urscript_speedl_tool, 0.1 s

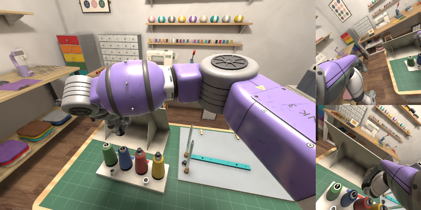R -139 324 339, 0 100 0, 34 0 94, 9, tips 15 33 124, 23 57 125, 6 58 125, -10 43 56. L -471 118 140, 0 100 0, 20 0 -98, 40, tips 15 -9 116, 15 -84 116, 7 -43 74, -10 -40 66. Base. Camera 559, 0 54 84, 100 0 0

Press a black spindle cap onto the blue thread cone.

speedl(in_tool([0.012, -0.012, 0.144, 0.00, 0.00, 0.00]), a=5) # right
rq_move(255) # right
set_thumb([0.000, 0.000, 0.000]) # right
set_index([0.000, 0.000, 0.000]) # right
set_middle([0.000, 0.000, 0.000]) # right
set_ring([0.000, 0.000, 0.000]) # right
speedl(in_tool([0.000, 0.000, 0.000, 0.00, 0.00, 0.00]), a=5) # left
rq_move(151) # left
set_thumb([0.000, 0.000, 0.000]) # left
set_index([0.000, 0.000, 0.000]) # left
set_middle([0.000, 0.000, 0.000]) # left
set_ring([0.000, 0.000, 0.000]) # left
set_base([0.000, 0.000, 0.00])
